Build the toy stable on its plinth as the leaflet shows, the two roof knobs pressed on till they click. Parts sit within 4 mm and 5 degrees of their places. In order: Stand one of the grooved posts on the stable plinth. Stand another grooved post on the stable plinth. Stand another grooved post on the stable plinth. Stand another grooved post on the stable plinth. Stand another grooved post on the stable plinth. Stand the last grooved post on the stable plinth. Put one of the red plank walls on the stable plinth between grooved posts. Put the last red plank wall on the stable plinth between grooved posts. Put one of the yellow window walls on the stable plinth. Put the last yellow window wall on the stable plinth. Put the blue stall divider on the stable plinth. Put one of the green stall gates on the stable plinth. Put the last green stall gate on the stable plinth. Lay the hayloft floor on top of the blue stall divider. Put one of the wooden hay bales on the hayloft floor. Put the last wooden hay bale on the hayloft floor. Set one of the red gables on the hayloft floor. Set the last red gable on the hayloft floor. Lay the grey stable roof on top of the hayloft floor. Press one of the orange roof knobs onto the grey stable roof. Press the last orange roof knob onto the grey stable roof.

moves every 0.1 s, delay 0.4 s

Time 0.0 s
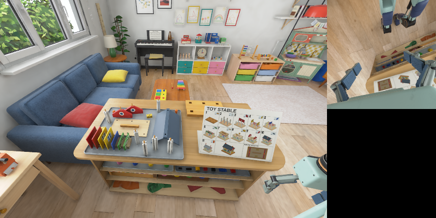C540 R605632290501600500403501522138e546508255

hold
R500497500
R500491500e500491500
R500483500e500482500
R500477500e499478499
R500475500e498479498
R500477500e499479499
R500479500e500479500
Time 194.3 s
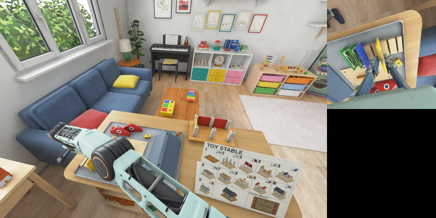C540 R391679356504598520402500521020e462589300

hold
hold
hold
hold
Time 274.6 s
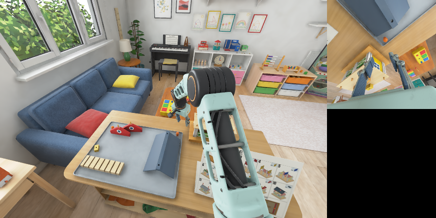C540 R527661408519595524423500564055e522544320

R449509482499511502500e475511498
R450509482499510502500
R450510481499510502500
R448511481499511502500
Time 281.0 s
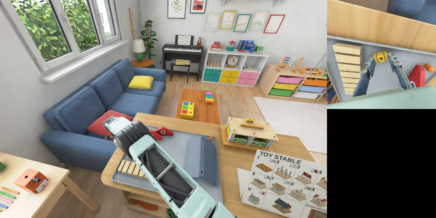C540 R441697376520598504478500597042e474586313

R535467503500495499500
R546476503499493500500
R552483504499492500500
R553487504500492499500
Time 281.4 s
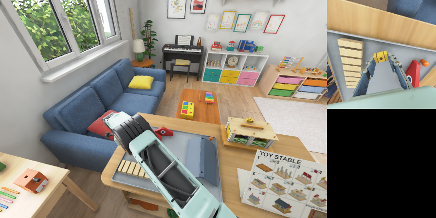C540 R444688376520598505476500597043e475579312

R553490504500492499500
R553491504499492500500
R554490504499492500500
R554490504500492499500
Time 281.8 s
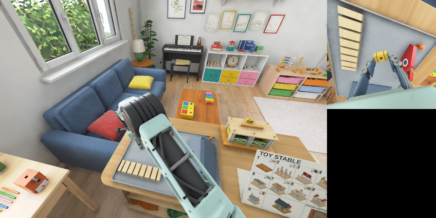C540 R466678378519598508464499593043e486556312

R553490504500492499500
R554491504499492500500
R554491504499492500500
R553491504500492500500
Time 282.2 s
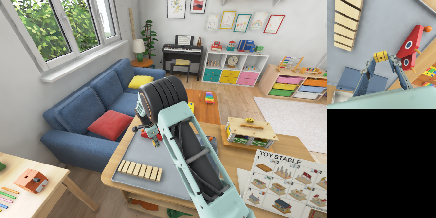C540 R487675380518598510454499589042e496548313

R552490504500492500500e536487500
R553490504500492499500e537489500
R554491504500492499500e537491499
R553491505500492500500e536493498
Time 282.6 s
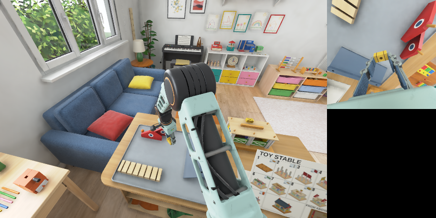C540 R511671381516598512443500582042e510540313

R553491504499492500500e536494497
R553491504500492500500e536495496
R553491505500492500500e535497495
R552490504500492500500e535498495
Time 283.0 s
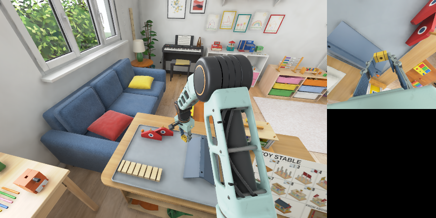C540 R534666383516598514433500574042e526535313

R553490504500492500500e536500494
R554491505501491500500e536502494
R554492505500491501500e536504494
R554491505500492501500e535506493
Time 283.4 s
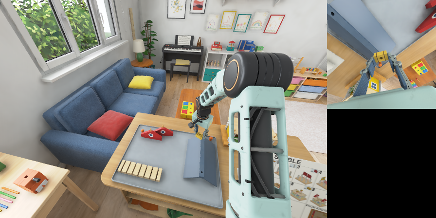C540 R558662385514598515424500565042e542533312

R554491504500492500500e534508493
R553491504501492499500
R553490505501492500500
R553491505500492500500
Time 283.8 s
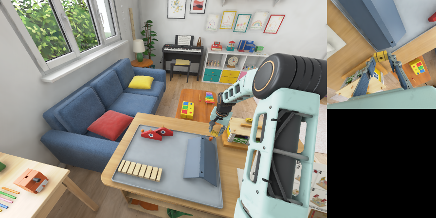C540 R581658387511598517416500555042e557534309

R554491505500491500500
R553492504501491500500
R553491504501492500500
R554492505501492499500
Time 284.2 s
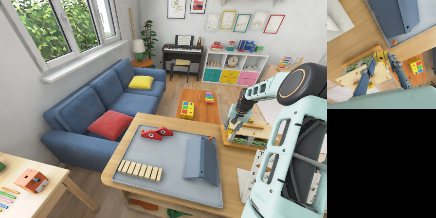C540 R605654389509598518410500544042e572539306

R552499505501492499500
R546508504501493499500
R532517503501495499500
R517523502500498499500
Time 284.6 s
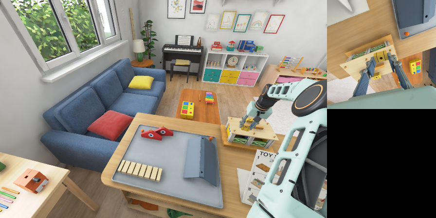C540 R628650390506598520405499532042e585547305

R506519501
R501513501
hold
R499502500
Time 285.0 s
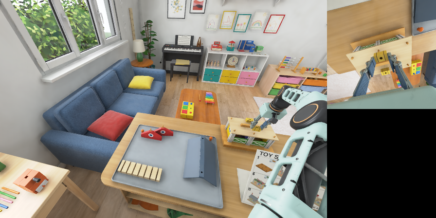C540 R645655391504598520403499523042e595562306

hold
hold
hold
R501500500
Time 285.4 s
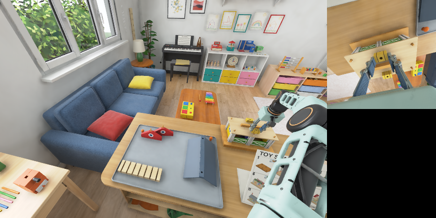C540 R646659392505598520403500523042e596567308

R501501500
R501503500
R501504500
R500505500
R500505500
R500505500
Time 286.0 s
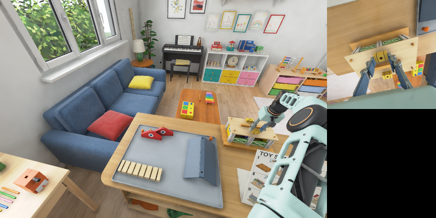C540 R646660392505598520403500523042e596567308

R500505500
R500505499
R500505499
R500503500
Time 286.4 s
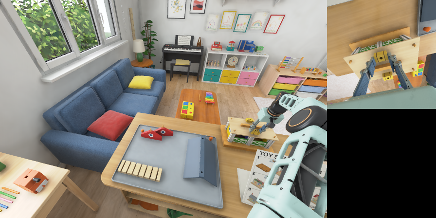C540 R647662392505598520403500523042e596568308

hold
hold
R500502500500499501512
hold
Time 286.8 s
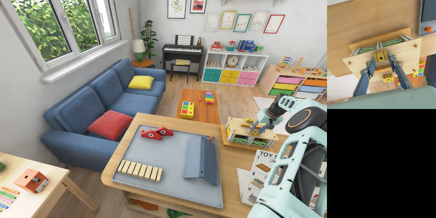C540 R647664392505598520403500523042e596569308

hold
hold
R499496500
R499489500
R493479501500498500500
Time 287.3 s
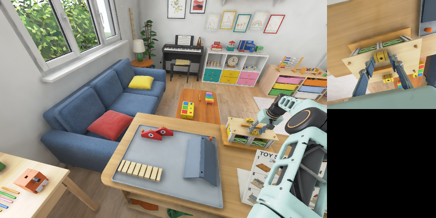C540 R647664391505598520403500522053e597569308

R485470503500495500500
R473468505500491500479
R460474507500487500500
R450483508500484500500
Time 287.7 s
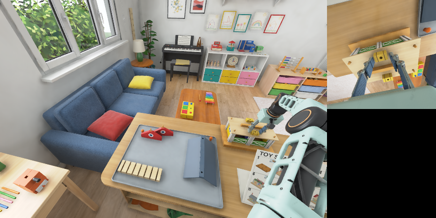C540 R646662391504598520403500522055e596568308

R447492509499482500500e488482498
R445498509499481501500
R444502510500481501500
R444503510500482501500
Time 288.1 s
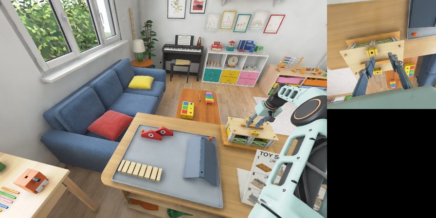C540 R635650394502598521400500509043e592557306

R445502509500482500500
R444503509500481501500
R445503509500482501500
R444503509500482501500
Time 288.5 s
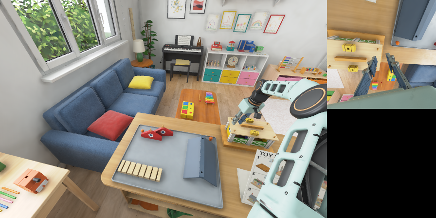C540 R611648398496598521402500481034e586550306

R444503509500481500500
R444503509500481500500
R444503509500481500500
R445503509500482501500
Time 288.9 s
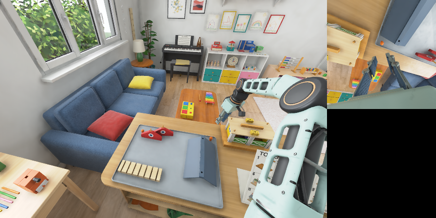C540 R587650402491598519411500455034e580548309

R444503509500482501500
R445504509500482500500e483513516
R445503509500482500500
R445503509500481500500
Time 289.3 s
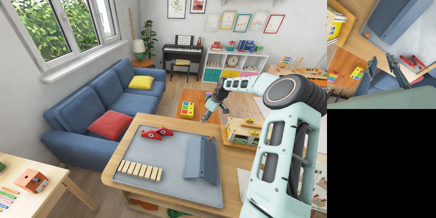C540 R562651406486598515427500432034e573549315

R444503509500481500500
R444504509500482501500
R445505510501482501500
R448510509501483500500
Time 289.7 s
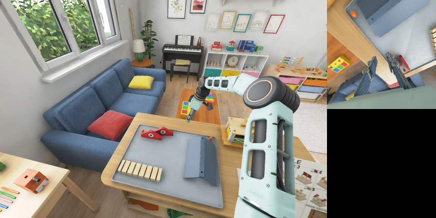C540 R538652410482598510448500414034e565554322

R451518508500484500500
R462525506500487500500
R477529504501492500500
R489526502
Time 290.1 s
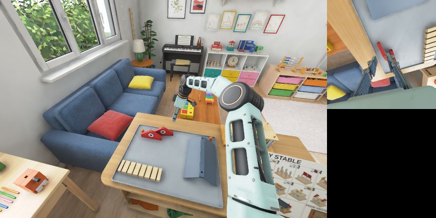C540 R514654414480598505474500403034e552563330

R496518501501499501500
R500510501
R501504500
hold
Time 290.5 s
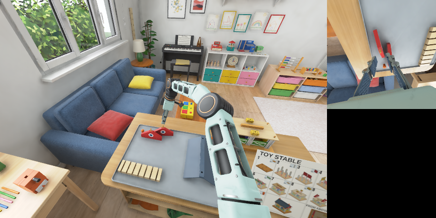C540 R497664417480598500494499400034e539576336

hold
hold
R501505501
R503512502
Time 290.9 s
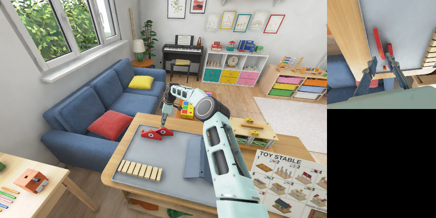C540 R496669417479598501495500400034e539579336

R502520501
R500525500
R500526500
R501524500
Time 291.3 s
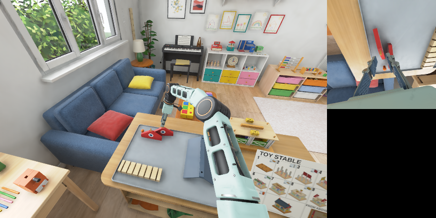C540 R496670417479598501495500400034e539579337

R501518500
R500512500
R500505500
hold
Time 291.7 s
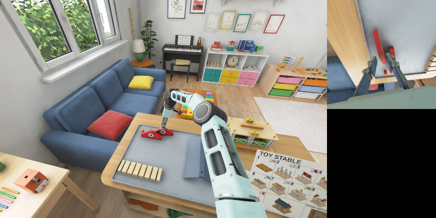C540 R497680417479598501495500400034e538585338

hold
hold
R500500500500501500475
hold
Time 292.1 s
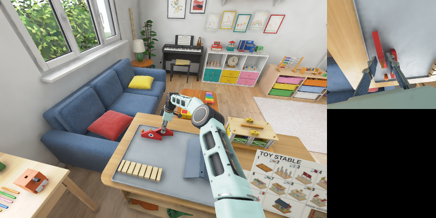C540 R497685417479598501495500400034e537589338

R500500500500500500500
hold
hold
hold
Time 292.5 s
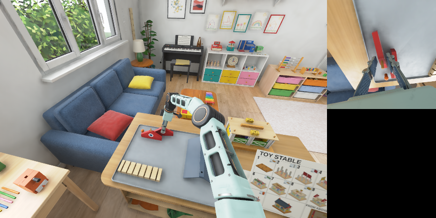C540 R497685417479598501494500400031e538589338

hold
hold
hold
hold
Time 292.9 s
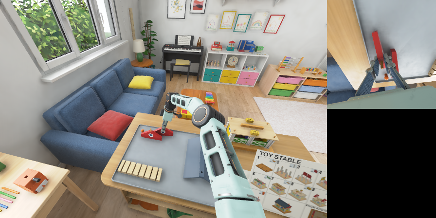C540 R497685418479598501494500400017e538589338

R500493500
R501485500
R508472500500503500500
R517463500500507500500
R529462499499512500500e525469491
R538467498499515500500
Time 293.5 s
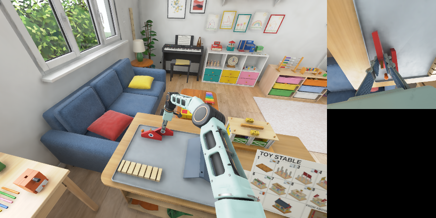C540 R497683417479598501494500400017e538588338

R543475498499517500500
R545481498500518500500
R545486498500518500500
R545487499499518500500
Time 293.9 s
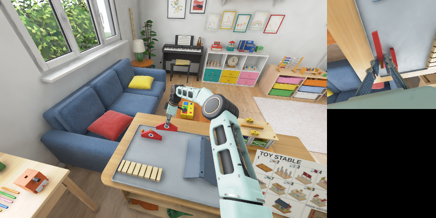C540 R506669417480598504481500402017e545576335

R545488499499518500500
R546489498499518500500
R545488498500518500500
R545489498500518499500
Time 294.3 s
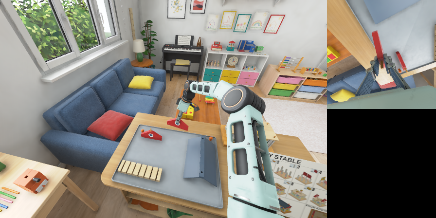C540 R528660416482598510452500412017e558563329

R545488498500518499500
R546488498500519499500
R544488498500518500500
R545489499500518500500
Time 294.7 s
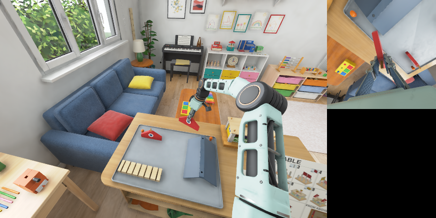C540 R546656415484598514432500426017e564559324

R545489498500518500500
R545489498500518499500
R545488498500518499500e512500494
R545488499500518500500
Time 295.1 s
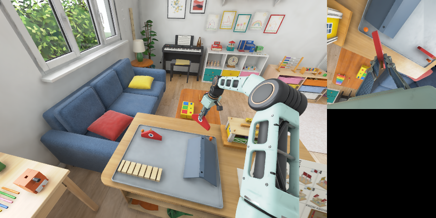C540 R568650414490598518413500451017e571554319

R546488498500518500500
R545489498500519500500
R545489498500518499500
R545489499500518499500
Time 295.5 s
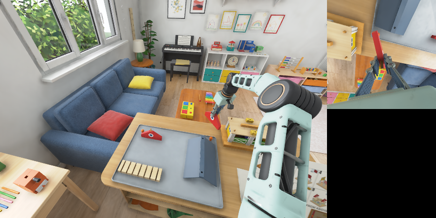C540 R585646414494598520404500473017e574554317

R542493498500517499500
R537500498500515499500
R527509499500511500500
R517517500500507500500
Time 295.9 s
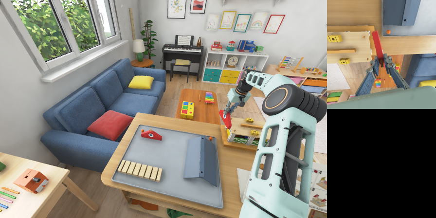C540 R605641412500598521400500501017e578556316

R507518500
R502512500
R500505499
hold
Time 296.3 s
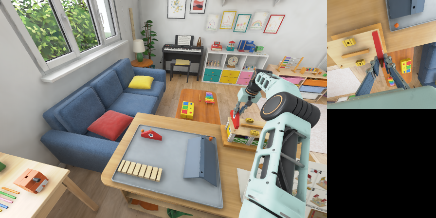C540 R619643412504598520402499521017e581563318

R500499500
hold
hold
R500500500
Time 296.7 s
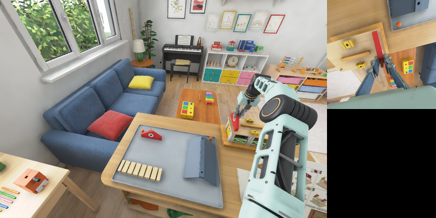C540 R620647412504598520403500522017e582566319

R499501500
R499502500
R499503500
R500504499
R500505499
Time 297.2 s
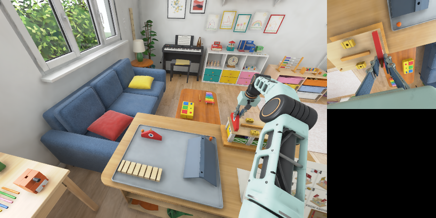C540 R620647412504598520403500522017e582566319

R500504500
R500504500
R500504500
R500505499
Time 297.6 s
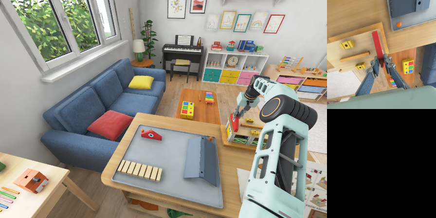C540 R620649412505598520403500522017e582566319

R500504500
hold
hold
hold
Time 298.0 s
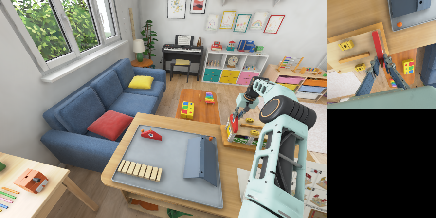C540 R620651412505598520403500522017e582567319

R500500500
hold
hold
hold
R500500500500500500512
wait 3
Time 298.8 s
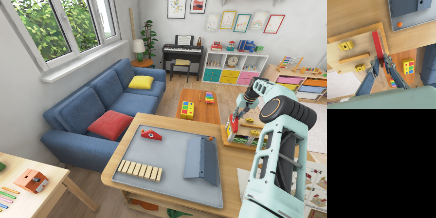C540 R620651412505598520403500522017e583567319

R500498500
R500492500
R500482500
R499469500
